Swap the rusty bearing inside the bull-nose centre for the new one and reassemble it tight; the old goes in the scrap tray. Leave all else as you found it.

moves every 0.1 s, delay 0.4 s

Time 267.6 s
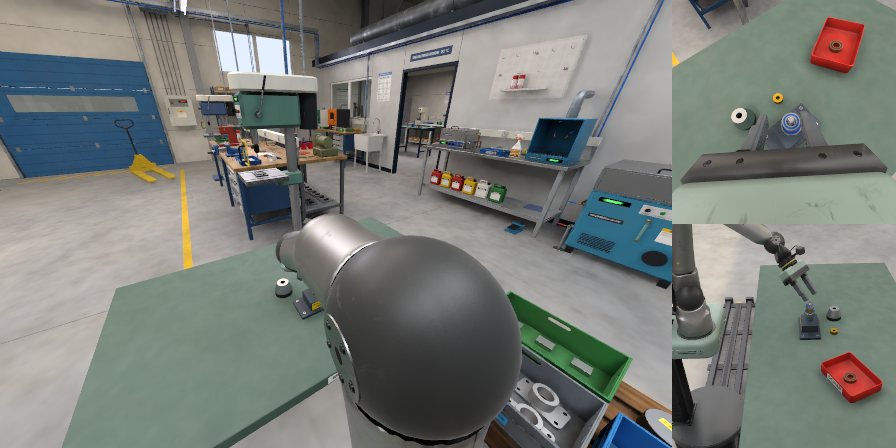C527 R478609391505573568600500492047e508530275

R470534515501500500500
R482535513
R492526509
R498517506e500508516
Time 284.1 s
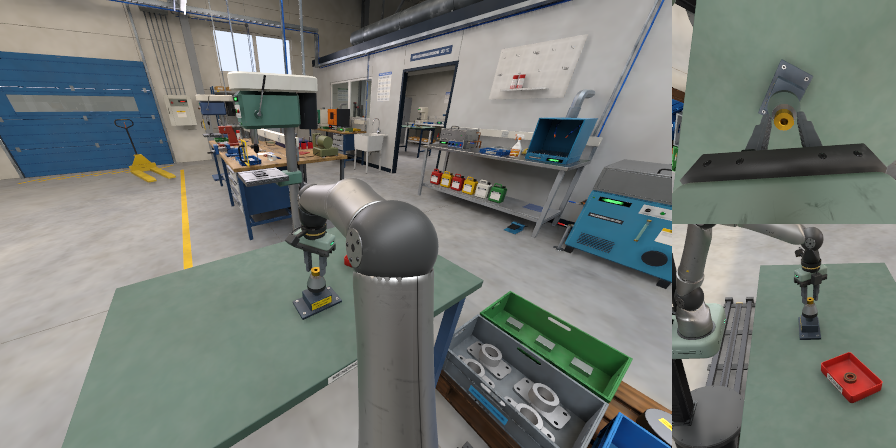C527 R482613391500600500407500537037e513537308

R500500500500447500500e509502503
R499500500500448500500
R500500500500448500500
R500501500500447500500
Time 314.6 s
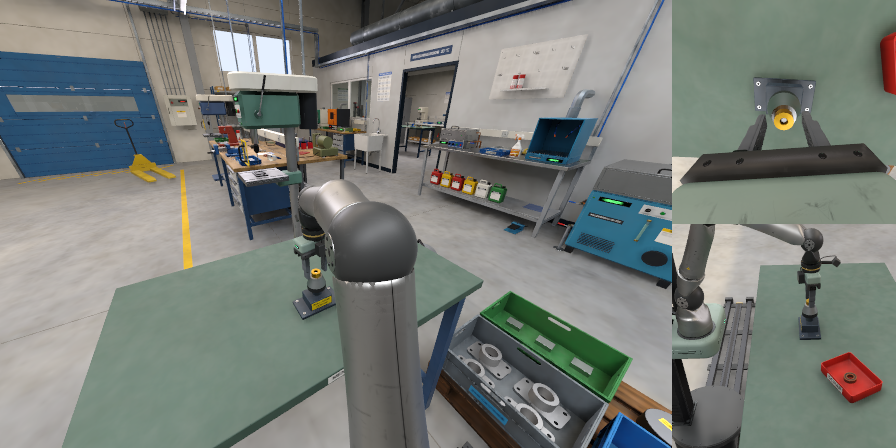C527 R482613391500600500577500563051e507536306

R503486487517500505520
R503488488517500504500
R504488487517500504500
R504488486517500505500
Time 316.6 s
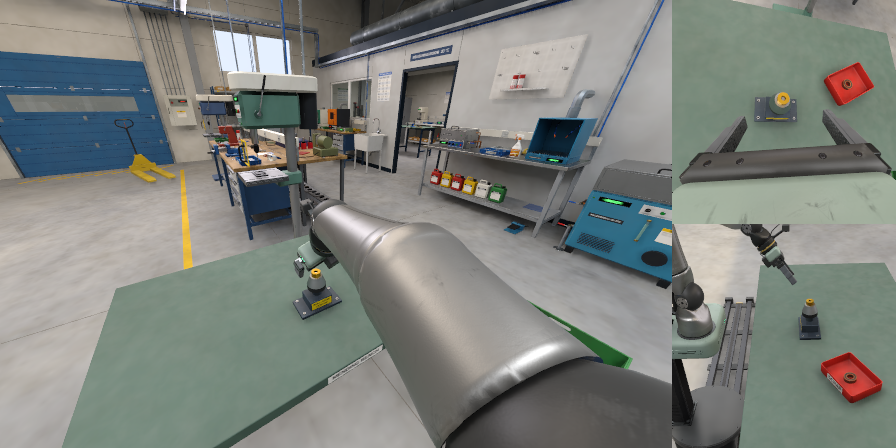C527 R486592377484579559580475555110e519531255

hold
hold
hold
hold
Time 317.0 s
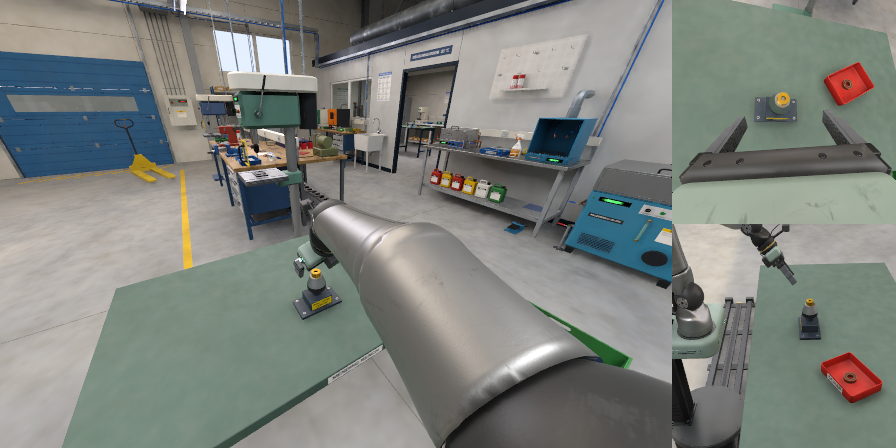C527 R486592377484579559580475555110e519531255

done
